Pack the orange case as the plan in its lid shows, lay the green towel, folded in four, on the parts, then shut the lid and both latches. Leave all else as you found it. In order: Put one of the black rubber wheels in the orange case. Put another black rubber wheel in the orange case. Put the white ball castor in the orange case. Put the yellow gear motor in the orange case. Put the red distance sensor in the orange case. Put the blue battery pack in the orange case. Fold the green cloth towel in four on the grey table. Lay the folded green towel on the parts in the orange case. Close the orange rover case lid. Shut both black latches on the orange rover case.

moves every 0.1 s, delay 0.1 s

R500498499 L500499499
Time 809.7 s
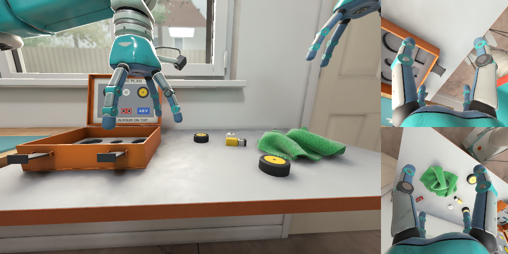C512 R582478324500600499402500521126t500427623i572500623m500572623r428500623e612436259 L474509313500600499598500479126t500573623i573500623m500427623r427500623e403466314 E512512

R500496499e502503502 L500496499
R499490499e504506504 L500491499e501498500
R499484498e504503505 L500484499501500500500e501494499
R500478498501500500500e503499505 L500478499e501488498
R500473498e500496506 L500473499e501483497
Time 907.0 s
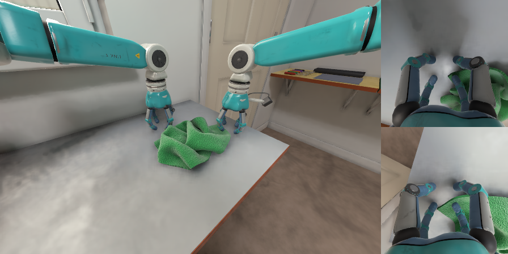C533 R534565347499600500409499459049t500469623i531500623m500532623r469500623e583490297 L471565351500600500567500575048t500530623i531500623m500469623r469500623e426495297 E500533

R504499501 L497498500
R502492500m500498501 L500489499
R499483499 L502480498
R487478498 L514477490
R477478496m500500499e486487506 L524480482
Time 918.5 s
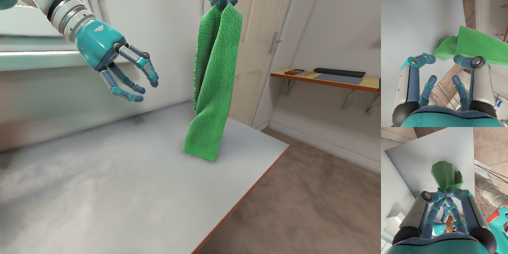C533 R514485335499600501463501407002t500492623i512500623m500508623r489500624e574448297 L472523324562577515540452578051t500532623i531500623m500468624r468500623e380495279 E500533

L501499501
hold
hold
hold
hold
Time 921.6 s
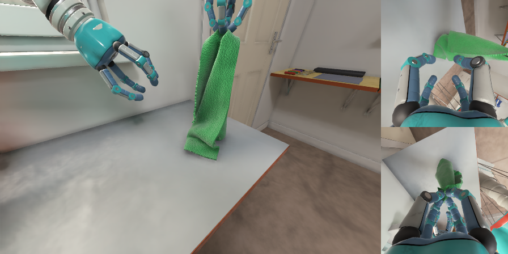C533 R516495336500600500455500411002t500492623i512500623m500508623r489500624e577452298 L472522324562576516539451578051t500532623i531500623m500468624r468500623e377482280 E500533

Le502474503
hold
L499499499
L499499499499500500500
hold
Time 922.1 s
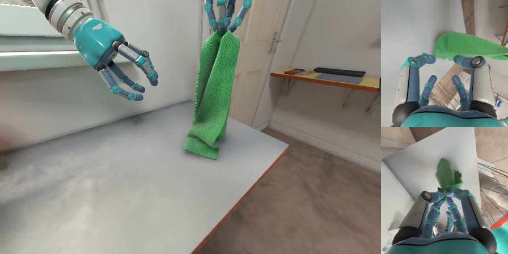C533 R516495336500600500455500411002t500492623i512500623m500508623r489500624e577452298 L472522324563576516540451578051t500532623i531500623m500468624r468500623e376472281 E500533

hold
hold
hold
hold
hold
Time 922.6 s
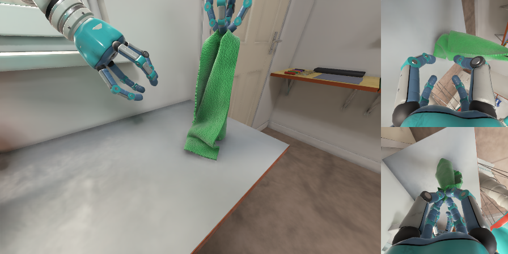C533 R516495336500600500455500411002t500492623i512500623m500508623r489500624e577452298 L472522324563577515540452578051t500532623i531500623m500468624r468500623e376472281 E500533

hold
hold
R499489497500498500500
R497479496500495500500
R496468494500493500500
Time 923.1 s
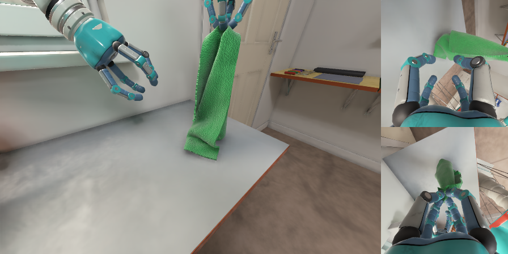C533 R516493336500600500457500410002t500492623i512500623m500508623r489500624e577452298 L472522324562577515540452578051t500532623i531500623m500468624r468500623e376472281 E500533

R495462492500492500500
R495458491500492500500e489475494
R494458491500491499500e488469490
R494457492500491499500e486466487
R495459492500491500500e488471487
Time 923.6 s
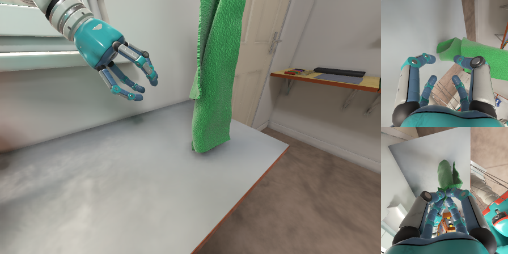C533 R513473332501600500471500404002t500492623i512500623m500508623r489500624e572440295 L472522324562577515540452578051t500532623i531500623m500468624r468500623e376472281 E500533

R496468493500493500500e490478489
R497478495500495500500e492483491
R498488497
R500495499
hold
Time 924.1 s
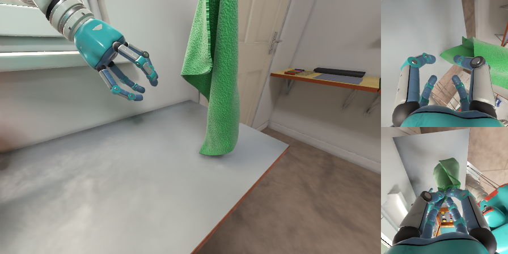C533 R511460330501600500480500402002t500492623i512500623m500508623r488500624e567429290 L472522325563577515540452578051t500532623i531500623m500468624r468500623e377472281 E500533

hold
hold
hold
hold
hold
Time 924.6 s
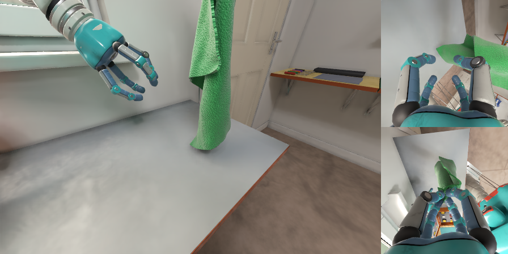C533 R511460330500600500480500402002t500492623i512500623m500508623r488500624e567429289 L472522324562577515540452578051t500532623i531500623m500468624r468500623e376472281 E500533

hold
hold
hold
hold
hold
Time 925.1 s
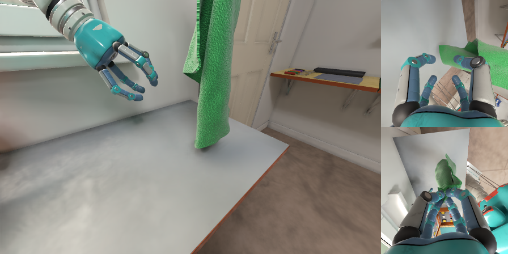C533 R511460330500600500480500402002t500492623i512500623m500508623r488500624e567429289 L472522324562577515540452578051t500532623i531500623m500468624r468500623e376472281 E500533

hold
hold
hold
hold
hold
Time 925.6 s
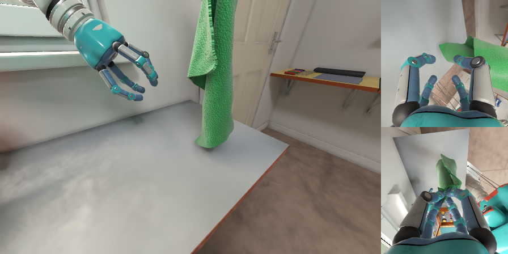C533 R511460330500600500480500402002t500492623i512500623m500508623r488500624e567429289 L472522324562577515540452578051t500532623i531500623m500468624r468500623e376472281 E500533

hold
hold
hold
hold
hold
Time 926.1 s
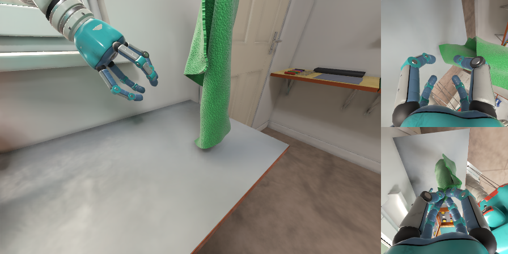C533 R511460330500600500480500402002t500492623i512500623m500508623r488500624e567429289 L472522324562577515540452578051t500532623i531500623m500468624r468500623e376472281 E500533

hold
hold
hold
hold
hold
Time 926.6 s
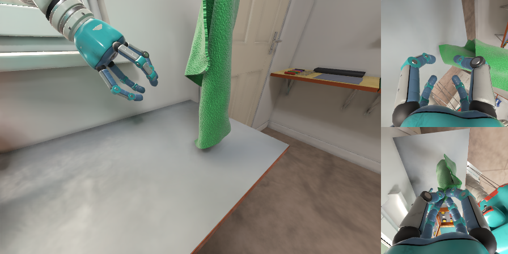C533 R511460330500600500480500402002t500492623i512500623m500508623r488500624e567429289 L472522324562577515540452578051t500532623i531500623m500468624r468500623e376472281 E500533

hold
hold
hold
hold
hold
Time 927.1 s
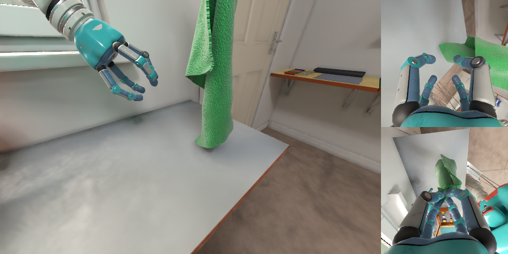C533 R511460330500600500480500402002t500492623i512500623m500508623r488500624e567429290 L472522324562577515540452578051t500532623i531500623m500468624r468500623e376472281 E500533

hold
hold
hold
hold
hold
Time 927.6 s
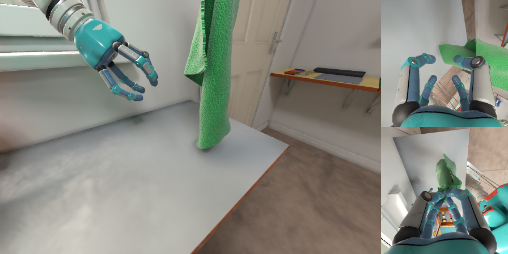C533 R511460330500600500480500402002t500492623i512500623m500508623r488500624e567429290 L472522324562577515540452578051t500532623i531500623m500468624r468500623e376472281 E500533

hold
hold
hold
hold
hold
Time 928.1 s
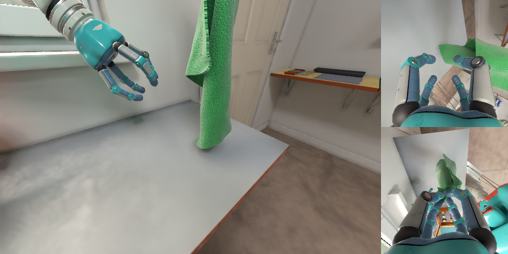C533 R511460330500600500480500402002t500492623i512500623m500508623r488500624e567429290 L472522324562577515540452578051t500532623i531500623m500468624r468500623e376472281 E500533

hold
hold
hold
hold
hold
hold
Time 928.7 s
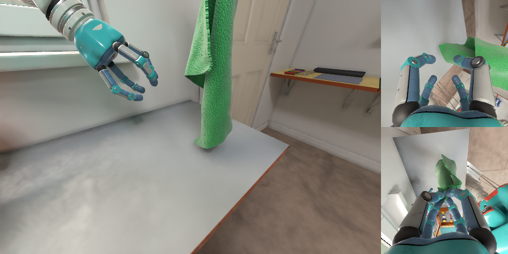C533 R511460330500600500480500402002t500492623i512500623m500508623r488500624e567429290 L472522324562577515540452578051t500532623i531500623m500468624r468500623e376472281 E500533

hold
hold
hold
hold
hold
hold
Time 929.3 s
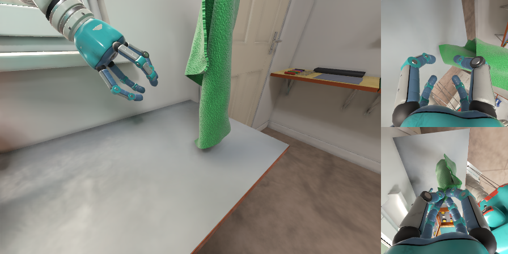C533 R511460330500600500480500402002t500492623i512500623m500508623r488500624e567429290 L472522324562577515540452578051t500532623i531500623m500468624r468500623e376472281 E500533

hold
hold
hold
hold
hold
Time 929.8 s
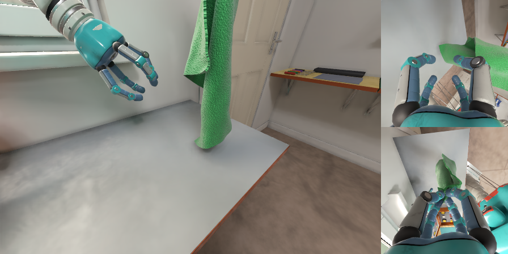C533 R511460330500600500480500402002t500492623i512500623m500508623r488500624e567429290 L472522324562577515540452578051t500532623i531500623m500468624r468500623e376472281 E500533

hold
hold
hold
hold
hold
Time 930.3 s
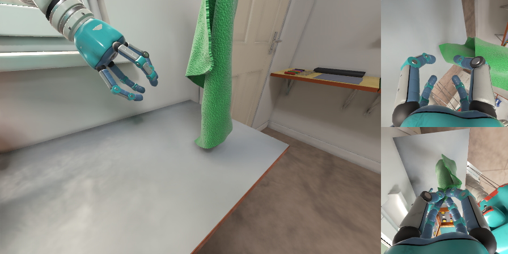C533 R511460330500600500480500402002t500492623i512500623m500508623r488500624e567429290 L472522324562577515540452578051t500532623i531500623m500468624r468500623e376472281 E500533

hold
hold
hold
hold
hold
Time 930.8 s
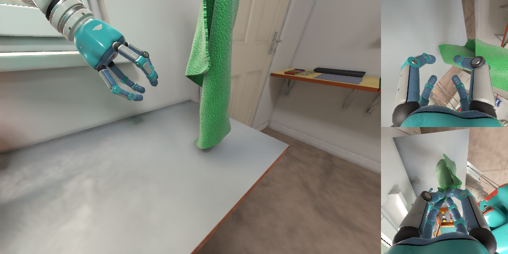C533 R511460330500600500480500402002t500492623i512500623m500508623r488500624e567429290 L472522324562577515540452578051t500532623i531500623m500468624r468500623e376472281 E500533

hold
hold
hold
hold
hold
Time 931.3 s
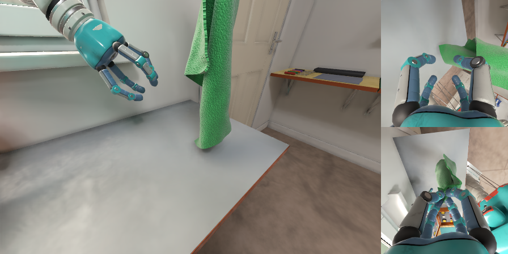C533 R511460330500600500480500402002t500492623i512500623m500508623r488500624e567429290 L472522324562577515540452578051t500532623i531500623m500468624r468500623e376472281 E500533

hold
hold
hold
hold
hold
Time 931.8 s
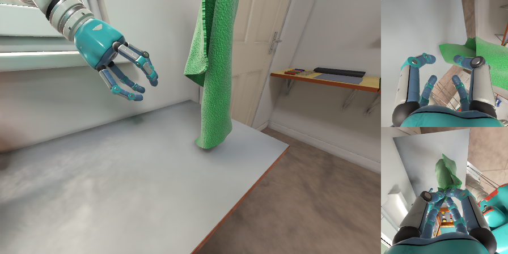C533 R511460330500600500480500402002t500492623i512500623m500508623r488500624e567429290 L472522324562577515540452578051t500532623i531500623m500468624r468500623e376472281 E500533

hold
hold
hold
hold
hold
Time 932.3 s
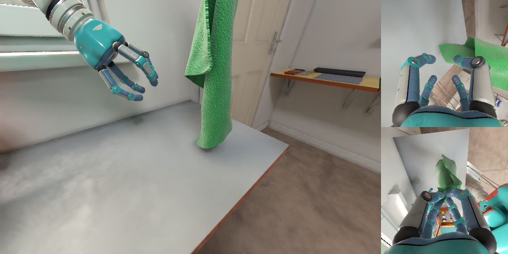C533 R511460330500600500480500402002t500492623i512500623m500508623r488500624e567429290 L472522324562577515540452578051t500532623i531500623m500468624r468500623e376472281 E500533

hold
hold
hold
hold
hold
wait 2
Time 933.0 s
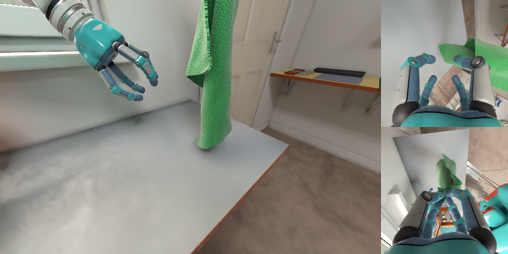C533 R511460330500600500480500402002t500492623i512500623m500508623r488500624e567429290 L472522324562577515540452578051t500532623i531500623m500468624r468500623e376472281 E500533

hold
hold
hold
hold
hold
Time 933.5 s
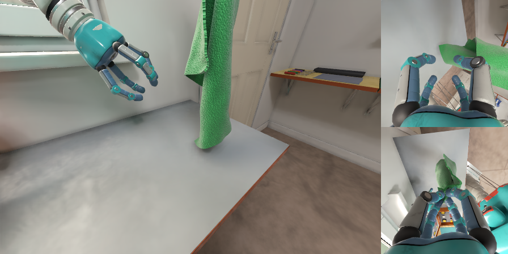C533 R511460330500600500480500402002t500492623i512500623m500508623r488500624e567429290 L472522324562577515540452578051t500532623i531500623m500468624r468500623e376472281 E500533

hold
R500498499500505500500 L502496497501497500500t500496500i496500500m500505500r505500500
R500498499500511500500 L503493495501493500500t500496499i494500499m500507498r507500498
R500498498500518500500 L505490494501489500500t500487496i481500494m500520493r519500493
R500498498500523500500 L506488492501486500500t500497499i496500499m500505499r504500499
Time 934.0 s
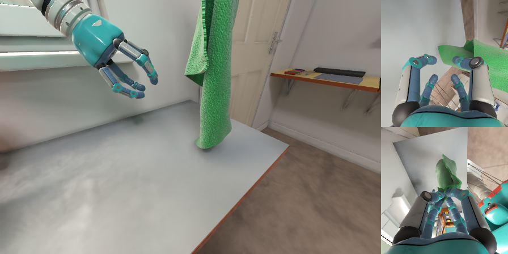C533 R511460330500600500469500405002t500492623i512500623m500508623r489500624e567429289 L473521324561576521534451580042t500528623i527500623m500473623r474500622e376471281 E500533

R500499499500529500500e501495496 L508485490501484499500t500490497i487500495m500513495r513500495
R500499500500533500500 L508485489501482498500t500504502i507500503m500492503r492500503
R500498499500533500500e499498499 L509484489502482497500e506496505
R500498499500533501500 L509484489502482496500e508498506
R501498499500530501500 L509484489502481495500
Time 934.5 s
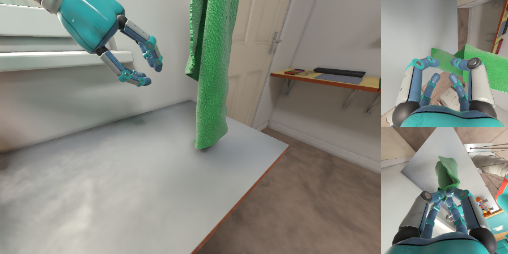C533 R511460330500600499423500436003t500492623i512500623m500508623r489500623e566427288 L477513319554574541507448585036t500525622i524500623m500476622r476500622e378468282 E500533

R501498499500525500500 L509484490503481494500
R500499498500519500500 L509484491504482493500i501500500
R499499499500513500500r536500468e499496496 L509485493504484492500
R500498499 L510488496503487493500
R500498498500502500500 L510490501502490495500
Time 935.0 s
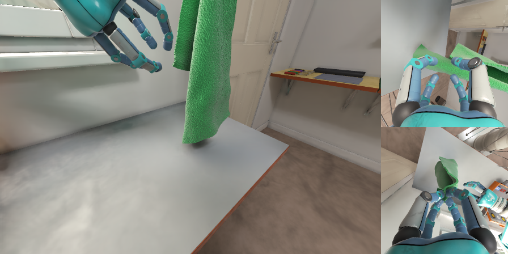C533 R511461331500600499405500468003t500492623i512500623m500508623r489500623e567426287 L482505316546564561473444579040t500527623i526500623m500474623r473500623e385471287 E500533

R500498499 L510493505501494497500e515500509
L509496507501498499500e510498506
L504498505
hold
L500499499
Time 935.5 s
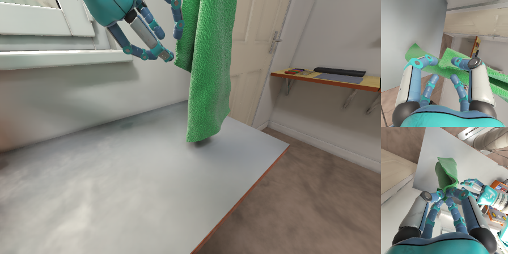C533 R511460330500600499405500469003t500492623i512500623m500508623r489500623e566425287 L486503319543562566465444575040t500527623i526500623m500474623r473500623e391471291 E500533

hold
hold
hold
hold
hold
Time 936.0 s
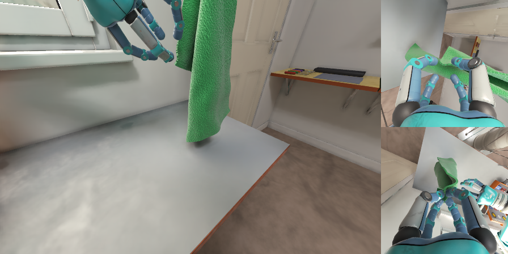C533 R511460330500600499405500469003t500492623i512500623m500508623r489500623e566425287 L486503319543562566465444575040t500527623i526500623m500474623r473500623e391471291 E500533

hold
hold
hold
hold
hold
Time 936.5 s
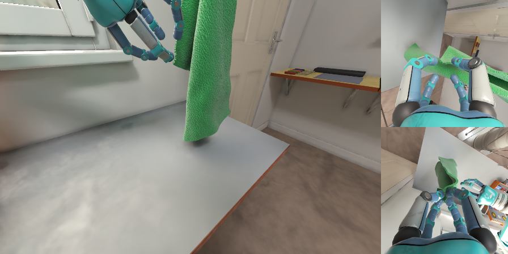C533 R511460330500600499405500469003t500492623i512500623m500508623r489500623e566425287 L486503319543562566465444575040t500527623i526500623m500474623r473500623e391471291 E500533

hold
hold
hold
hold
hold
hold
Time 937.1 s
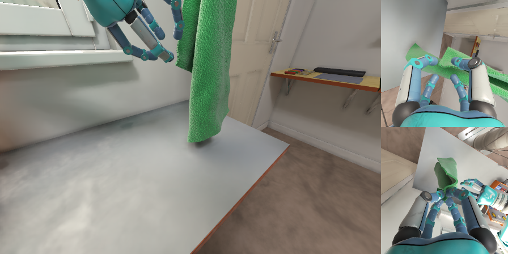C533 R511460330500600499405500469003t500492623i512500623m500508623r489500623e566425287 L486503319543562566465444575040t500527623i526500623m500474623r473500623e391471291 E500533

hold
hold
hold
hold
hold
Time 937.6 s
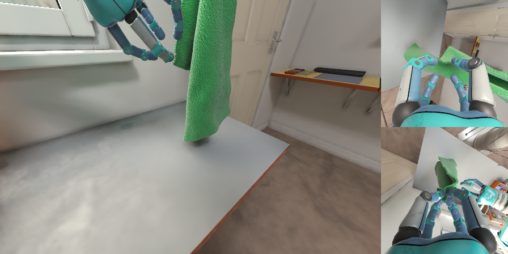C533 R511460330500600499405500469003t500492623i512500623m500508623r489500623e566425287 L486503319543562566465444575040t500527623i526500623m500474623r473500623e391471291 E500533

hold
hold
hold
hold
hold
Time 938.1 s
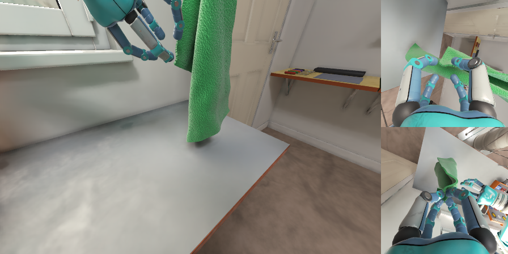C533 R511460330500600499405500469003t500492623i512500623m500508623r489500623e566425287 L486503319543562566465444575040t500527623i526500623m500474623r473500623e391471291 E500533

hold
hold
hold
hold
hold
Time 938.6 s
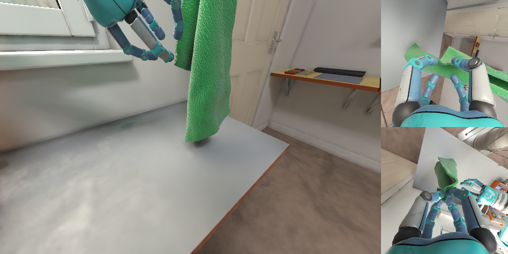C533 R511460330500600499405500469003t500492623i512500623m500508623r489500623e566425287 L486503319543562566465444575040t500527623i526500623m500474623r473500623e391471291 E500533

hold
L505500505
L510501512
L513501518
L512501521
